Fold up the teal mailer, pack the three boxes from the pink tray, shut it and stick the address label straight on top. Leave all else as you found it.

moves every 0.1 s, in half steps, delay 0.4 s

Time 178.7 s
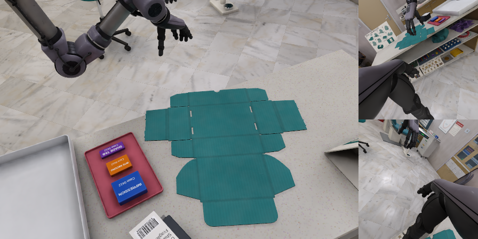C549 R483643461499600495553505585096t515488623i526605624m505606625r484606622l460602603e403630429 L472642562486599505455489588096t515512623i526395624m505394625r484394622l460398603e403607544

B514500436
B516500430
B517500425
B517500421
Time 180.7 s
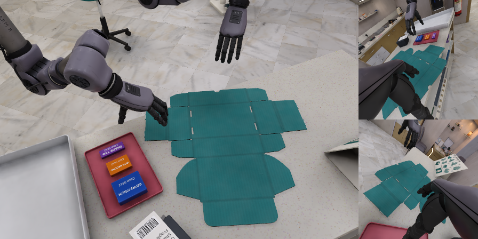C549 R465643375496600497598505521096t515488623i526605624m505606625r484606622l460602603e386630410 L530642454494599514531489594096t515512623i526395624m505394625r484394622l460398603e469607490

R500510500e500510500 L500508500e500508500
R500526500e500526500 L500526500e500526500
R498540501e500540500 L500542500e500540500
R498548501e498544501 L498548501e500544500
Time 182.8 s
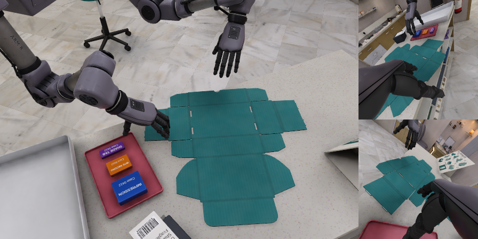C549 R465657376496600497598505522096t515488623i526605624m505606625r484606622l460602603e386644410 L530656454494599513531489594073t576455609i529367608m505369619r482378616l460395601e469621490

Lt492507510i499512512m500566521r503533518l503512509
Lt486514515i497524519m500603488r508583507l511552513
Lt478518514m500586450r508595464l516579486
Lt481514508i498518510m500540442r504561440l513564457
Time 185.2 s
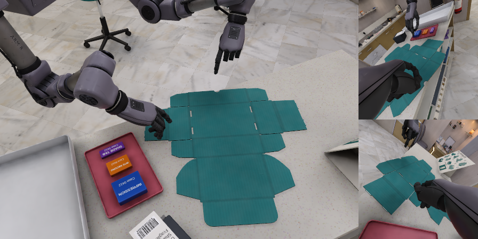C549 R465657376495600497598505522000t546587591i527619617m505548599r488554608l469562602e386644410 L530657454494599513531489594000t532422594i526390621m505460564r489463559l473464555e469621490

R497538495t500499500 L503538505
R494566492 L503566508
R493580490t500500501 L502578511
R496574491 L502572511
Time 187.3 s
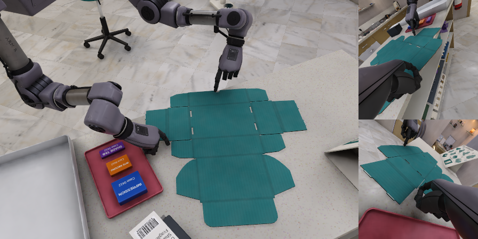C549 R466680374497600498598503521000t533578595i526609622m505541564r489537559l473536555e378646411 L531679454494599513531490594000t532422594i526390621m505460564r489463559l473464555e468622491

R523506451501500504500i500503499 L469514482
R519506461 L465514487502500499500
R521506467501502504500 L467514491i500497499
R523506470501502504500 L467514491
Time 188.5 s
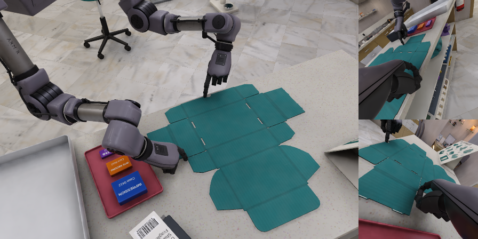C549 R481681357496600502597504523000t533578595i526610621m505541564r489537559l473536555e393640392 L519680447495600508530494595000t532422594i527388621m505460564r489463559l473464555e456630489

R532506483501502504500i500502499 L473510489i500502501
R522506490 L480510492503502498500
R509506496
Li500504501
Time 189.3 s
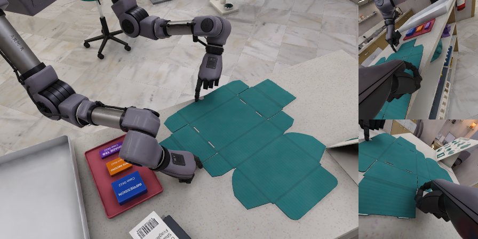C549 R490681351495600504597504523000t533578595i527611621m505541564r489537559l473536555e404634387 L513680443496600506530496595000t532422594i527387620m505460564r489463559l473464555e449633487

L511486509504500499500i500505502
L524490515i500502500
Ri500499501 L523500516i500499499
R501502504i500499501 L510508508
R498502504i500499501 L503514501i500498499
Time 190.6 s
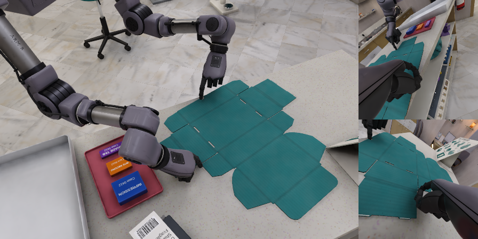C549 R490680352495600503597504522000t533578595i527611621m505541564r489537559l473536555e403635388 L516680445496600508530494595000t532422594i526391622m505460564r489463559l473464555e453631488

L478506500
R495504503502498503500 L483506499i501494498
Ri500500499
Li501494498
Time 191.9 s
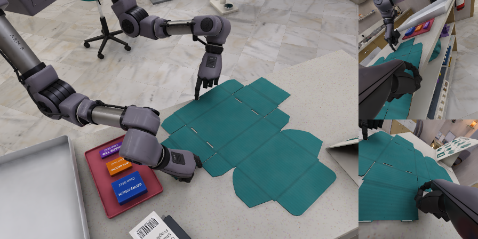C549 R490680351494600504597505522000t533578595i526609621m505541564r489537559l473536555e404634387 L512679445496600507531494595000t532422594i527387620m505460564r489463559l473464555e450633488

R456508542499448488500 L517502508502456513500
R460504541498446487500 L519500504502456513500i500501500
R464502540498446487500 L520500501501456512500
R465504545498448487500 L519500499501456512500
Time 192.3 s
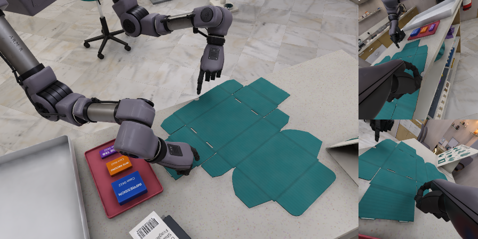C549 R488673353497600501594503534000t533578595i526610621m505541564r489537559l473536555e401635386 L514672446493600507520494598000t532422594i527387620m505460564r489463559l473464555e450633489

R466504547499448488500 L517500501502456511500
R468502550499448488500 L518498498502456511500
R469500552499448488500 L518498495501456512500
R478502536499464491500 L514498496500470507500
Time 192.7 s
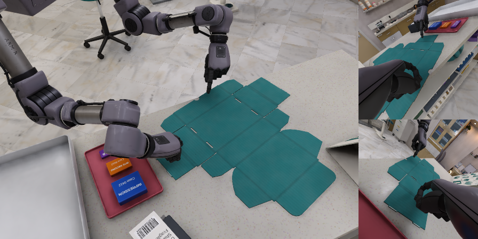C549 R478674363507600500571495570000t533578595i526610621m505541564r489537559l473536555e392638386 L518673447480598503484494599000t532422594i526390621m505460564r489463559l473464555e451634493

R491502516501484497500
L501500497500498500500
hold
hold
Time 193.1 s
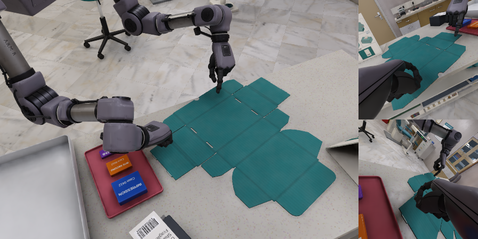C549 R473674372515599502544492590000t533578595i526610621m505541564r489537559l473536555e390640388 L521672446472596497457490590000t532422594i526390621m505460564r489463559l473464555e450634493

R501514502498498504500 L494518499
R503534501494498506500 L488540496500498500500
R503538501494498506500 L488548496
R502534503 L493542497
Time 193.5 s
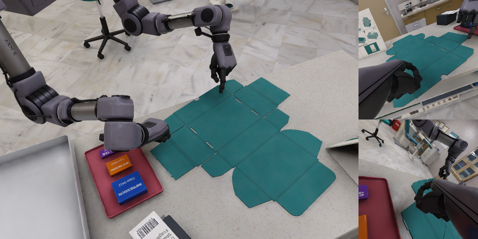C549 R472674374516599503537491592000t533578595i526610621m505541564r489537559l473536555e390640389 L522672446471596496453490588000t532422594i526390621m505460564r489463559l473464555e450635493

R506520506 L499524498
R510508508
R511504509 Li500500501
R512504511 L497518502
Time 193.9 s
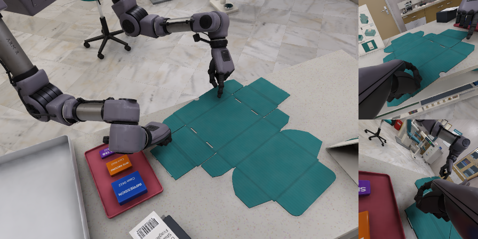C549 R472680374512599501536495593000t533578595i526610621m505541564r489537559l473536555e393640392 L520679445471596495452490587000t532422594i527389621m505460564r489463559l473464555e448636493

R511494509499502498500 Li500499500
R512480507
R512464507499504496500 Li500499499
R516452509501502494500
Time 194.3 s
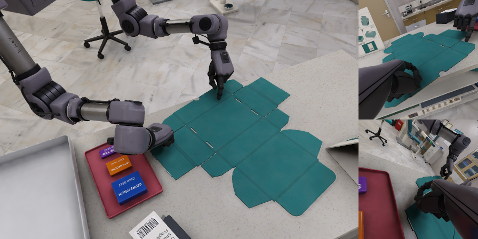C549 R473682376512599501535494593000t533578595i526610621m505541564r489537559l473536555e394640393 L520680445473596492452494588000t532422594i526391621m505460564r489463559l473464555e447636494

R503470501504502495500i501506498 Li500503501
R484496487506502494500i500501499
R475532481508502490500
R482558488512500485500 Li500504502
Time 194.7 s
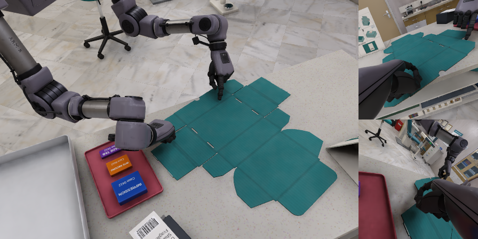C549 R476676377514599502536493593000t533578595i526608622m505541564r489537559l473536555e396639393 L521680445473596492452494588000t532422594i527387620m505460564r489463559l473464555e447636494

R498552501512500485500 Li500504502
R512526511511500488500 Li499505502
R521496517506500491500 Li499507503
R524480518502500496500i500499501
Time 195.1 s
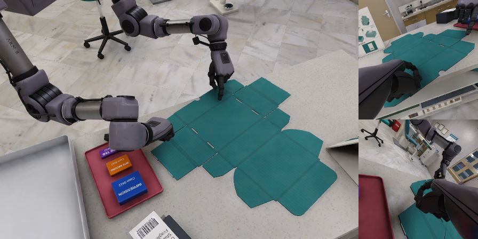C549 R474678376520598507536486592000t533578595i526610621m505541564r489537559l473536555e389640389 L521680445473596492452494588000t532422594i527387620m505460564r489463559l473464555e447636494

R523462521498500501500i500500501 Li499507503
R525450519494500509500
R531450525491500511500 Li499508503
R537456531490500514500
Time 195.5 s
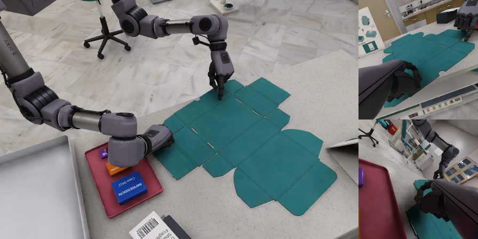C549 R477682378528595513534478591000t533578595i526610621m505541564r489537559l473536555e390640389 L521680445473596492452494588000t532422594i527388620m505460564r489463559l473464555e447636494

R537472533492500513500
R537488533494500509500
R535506532500500500500
R537522531504500492500 Li499508503
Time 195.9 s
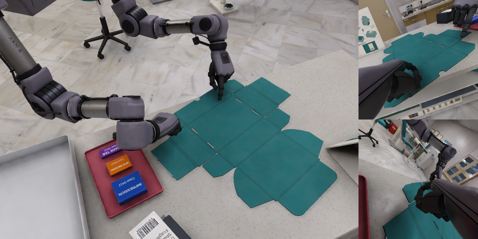C549 R483672383523597509535484592000t533578595i526610622m505541564r489537559l473536555e400639396 L521680444473596492452494588000t532422594i527388621m505460564r489463559l473464555e447636494

R533536528508500490500
R529542526508500490500
R522546522504500492500 Li499508502
R516550516
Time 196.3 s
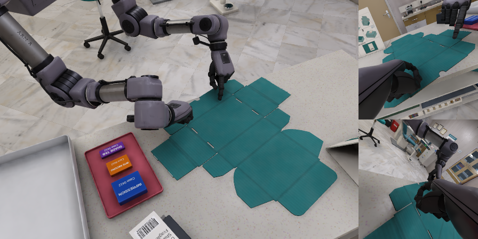C549 R490670389519598506536488593000t533578595i526610622m505541564r489537559l473536555e407636402 L521680444473596492452494588000t532422594i527388621m505460564r489463559l473464555e447636494

R508538509 L504496514i499509502
L519468526
R498504501i500501499 L544460541i499508503
R499504503500500500500 L563474552i500497500
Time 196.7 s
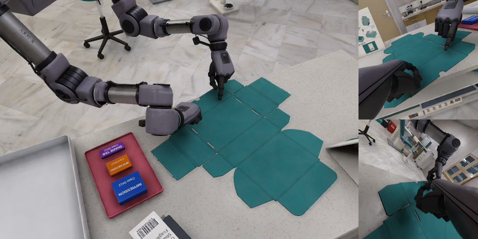C549 R498680395525596511535481592000t533578595i526610622m505541564r489537559l473536555e411635404 L521680444473596492452494588000t532422594i527389621m505460564r489463559l473464555e447636494

Ri500499500 L570486559i501493498
L569490557
Ri500498501 L570492559
L570492559
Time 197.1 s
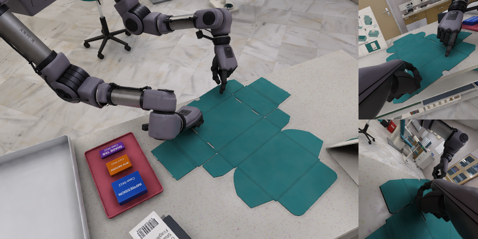C549 R499683396525596511535480592000t533578595i527611621m505541564r489537559l473536555e411635404 L527675451471596495452491587000t532422594i526397623m505460564r489463559l473464555e456633498

L549494542
L521498517
hold
hold
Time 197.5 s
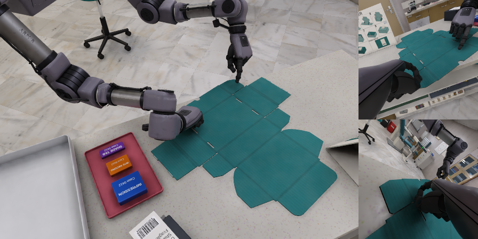C549 R499683396526596512534480592000t533578595i527611621m505541564r489537559l473536555e411635404 L542673463471595495452490587000t532422594i526390621m505460564r489463559l473464555e470624505

Ri500498501 L499524496499500503500
L500544493496500505500
L498544494
L498532497
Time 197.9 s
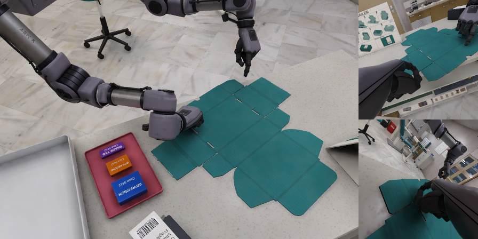C549 R499683396526596512534480592000t533578595i527611621m505541564r489537559l473536555e411635404 L547672467471596495452490587000t532422594i526390621m505460564r489463559l473464555e473622506

Ri500497501 L494518494
L487508492
R497504499 L481508489
L481506489
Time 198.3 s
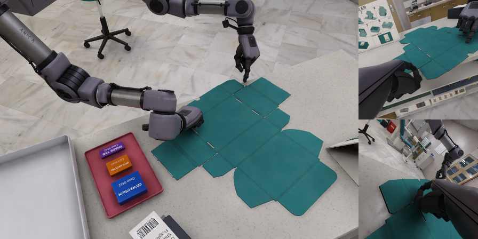C549 R499683396526596512534480592000t533578595i527611621m505541564r489537559l473536555e411635404 L547679466468595494452490587000t532422594i526390621m505460564r489463559l473464555e474620505

L484492491501500504500
L486476493499502506500i500501501
L487460492499502506500
L487458492497502507500
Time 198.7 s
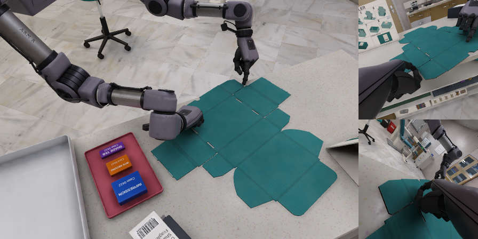C549 R499683396526596512534479592000t533578595i526610621m505541564r489537559l473536555e411635404 L546680464470595493451491587000t532422594i527389621m505460564r489463559l473464555e472623504

Ri500499500 L499478503494502506500
L514506514494502506500
L519534518
L511550509499502503500
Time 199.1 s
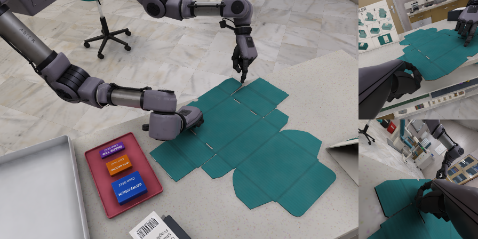C549 R499683396526596512534479592000t533578595i526610621m505541564r489537559l473536555e411635404 L543674463467594492451491587000t532422594i526391622m505460564r489463559l473464555e471624505

Ri500498501 L495538496496500505500
L483512485493500507500
L477488484496500505500
L476474482i500499499
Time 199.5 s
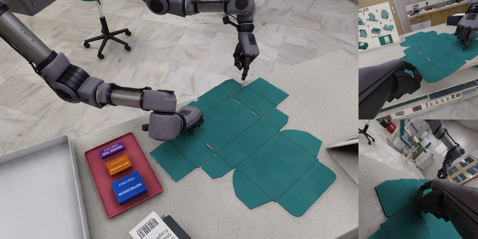C549 R499683396526596512534479592000t533578595i526610621m505541564r489537559l473536555e411635404 L546677465464593489453491588000t532422594i526390622m505460564r489463559l473464555e476619505

L469462475503502498500
L465452473507502493500
L461456471509500489500
L459466467511500488500
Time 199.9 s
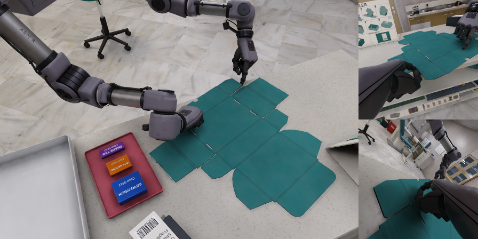C549 R499683396526596512534480592000t533578595i526610621m505541564r489537559l473536555e411635404 L543679463460591486452492588000t532422594i526391622m505460564r489463559l473464555e475620505

L458480466508502490500
L458492466
Ri500498501 L460510469498500504500
L462524472494500509500
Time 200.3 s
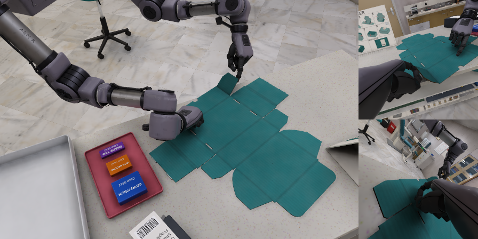C549 R499683396525596512534479592000t533578595i526610621m505541564r489537559l473536555e411635404 L536670457466594491452491587000t532422594i526390621m505460564r489463559l473464555e463629501

L463536474492502513500
L468544478492500510500
L476548482496500505500i500501501
L482546488
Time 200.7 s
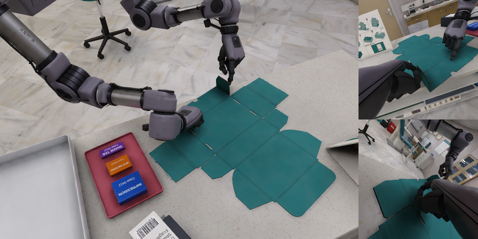C549 R499683396525596512534480592000t533578595i526610621m505541564r489537559l473536555e411635404 L528668450469595493452490587000t532422594i526390621m505460564r489463559l473464555e457632497

L490532492
R496498498 L496514501501500502500
R487474487 L504488509
R479446476 L517458518
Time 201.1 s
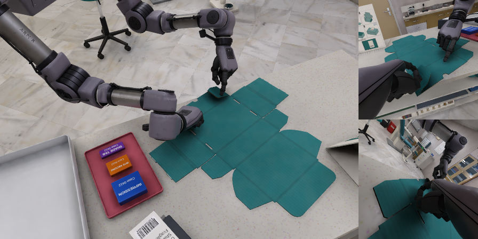C549 R499683396526596512534480592000t533578595i526610621m505541564r489537559l473536555e411635404 L521678445462592488453492588000t532422594i527389621m505460564r489463559l473464555e453634496

R472432468494500506500i500501500 L530436523508500497500
R467436469491500511500 L539436529511500491500i500501500
R461440466488500515500i500501499 L542440534513500484500
R458442463486500519500 L541446533515500483500
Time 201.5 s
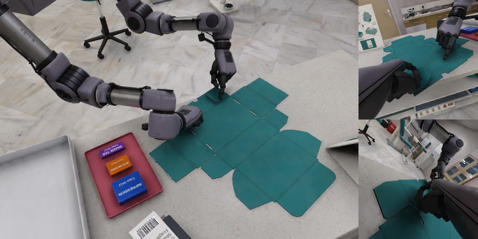C549 R497679394525596511535480592000t533578595i526609622m505541564r489537559l473536555e409636403 L522677446462592487453493588000t532422594i527389621m505460564r489463559l473464555e454634497

R470442462 L539446519511500488500
R484444465496500505500 L539446508
R494468477 L523466502
hold
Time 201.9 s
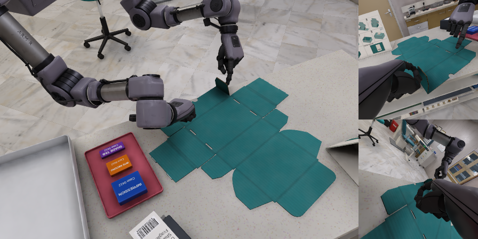C549 R489666387518598504536489593000t533578595i526609622m505541564r489537559l473536555e408636400 L530664452470595494452490587000t532422594i526390621m505460564r489463559l473464555e459631498

hold
R498500501
R494500499501504502500 L498500497500504500500
R463514491505522504500 L482504483499524496500
